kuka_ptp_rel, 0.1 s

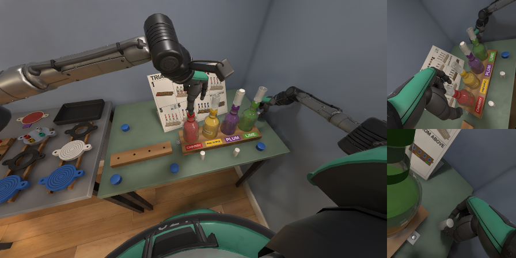R joints 45 60 -48 52 95 -42 -35, 549 -538 44, 0 0 -100, 99 16 0, 9, tips 15 30 125, 15 63 126, 6 44 74, -10 40 66, -21 39 59. L joints 92 20 -80 110 64 -74 51, 412 -114 302, 1 -1 -100, -75 66 -1, 43, tips 15 -7 124, 15 -87 125, 6 -44 74, -10 -41 66, -21 -39 60. Torso joints 312. Base. Head -14 48. Camera 102 -19 573, 61 -17 -78, -24 -97 1

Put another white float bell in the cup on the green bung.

R: PTP_REL {A1 0.22, A2 1.90, A3 -0.22, A4 3.05, A5 -1.16, A6 -0.46, A7 3.24}
R: GRIP(0.0)
R: SET_thumb({thumb_x 0.0, thumb_y 5.4, thumb_z -1.8})
R: SET_index({index_x 0.8, index_y -6.5, index_z -2.2})
R: SET_middle({middle_x 0.1, middle_y 0.0, middle_z -2.6})
R: SET_ring({ring_x 0.1, ring_y 0.2, ring_z -2.3})
R: SET_little({little_x 0.5, little_y 0.1, little_z -2.3})
L: PTP_REL {A1 0.01, A2 0.05, A3 0.02, A4 0.12, A5 -0.01, A6 -0.03, A7 0.06}
L: GRIP(43.1)
